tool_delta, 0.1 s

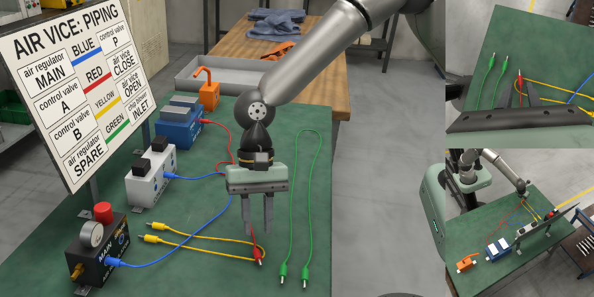R 69 502 561, 4 93 -37, -99 0 -12, 28. Camera 567, 0 50 86, 100 -1 0

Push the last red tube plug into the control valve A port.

R504501520501507499488
